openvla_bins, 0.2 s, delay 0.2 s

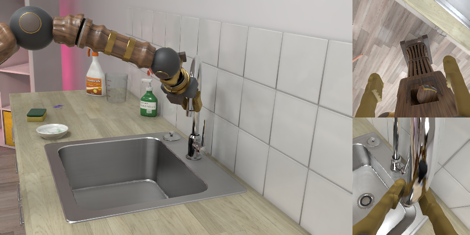R 43 -36 1100, 33 43 84, 88 18 -44, 20. L -645 -301 1157, -5 95 30, 95 14 -29, 100. Camera 1439, 4 -95 -30

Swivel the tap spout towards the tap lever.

128 128 128 128 129 127 115 128 128 128 128 128 128 255
